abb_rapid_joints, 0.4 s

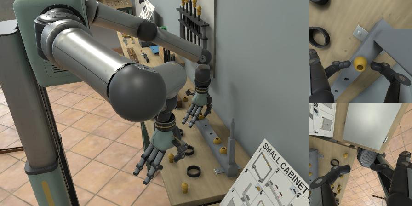R joints 81 69 -107 136 -73 -21 -48, 316 -296 999, 0 0 -100, -93 -37 0, 44, tips 0 -32 129, 23 96 135, 0 30 131, -23 102 129. L joints 63 16 -93 43 -65 -8 -35, 592 188 830, -5 -2 -100, 87 50 -5, 44, tips 0 32 129, 23 -102 130, 0 -30 130, -23 -103 129. Torso joints 910. Base. Camera 178 -1009 1618, 14 87 -48, 98 -20 -8
T_ROB_R: MoveAbsJ [80.8,69.2,-107.5,135.7,-73.3,-20.7,-47.9], vmax, fine, tool0;
T_ROB_R: g_MoveTo 43.7;
T_ROB_R: Set_thumb [0.0,-31.8,129.0];
T_ROB_R: Set_index [23.0,96.3,134.6];
T_ROB_R: Set_middle [0.0,29.5,130.9];
T_ROB_R: Set_ring [-23.0,102.2,129.3];
T_ROB_L: MoveAbsJ [63.0,16.3,-92.8,43.0,-65.4,-7.7,-34.9], vmax, fine, tool0;
T_ROB_L: g_MoveTo 44.1;
T_ROB_L: Set_thumb [0.0,32.0,129.0];
T_ROB_L: Set_index [23.0,-101.7,130.1];
T_ROB_L: Set_middle [0.0,-29.9,130.2];
T_ROB_L: Set_ring [-23.0,-102.6,129.2];
Set_torso [910.0];
Set_base [0.0,0.0,0.0];

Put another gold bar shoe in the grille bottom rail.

T_ROB_R: g_MoveTo 44.0;
T_ROB_R: Set_thumb [0.0,-32.0,129.5];
T_ROB_R: Set_index [23.0,100.3,130.7];
T_ROB_R: Set_middle [0.0,30.1,130.7];
T_ROB_R: Set_ring [-23.0,101.8,129.9];
T_ROB_L: MoveAbsJ [64.7,21.5,-90.1,55.6,-69.9,-11.5,-28.2], vmax, fine, tool0;
T_ROB_L: g_MoveTo 41.9;
T_ROB_L: Set_thumb [0.0,30.4,129.4];
T_ROB_L: Set_index [23.0,-102.8,129.3];
T_ROB_L: Set_middle [0.0,-30.1,130.3];
T_ROB_L: Set_ring [-23.0,-102.5,129.3];
Set_base [0.1,-0.1,0.0];
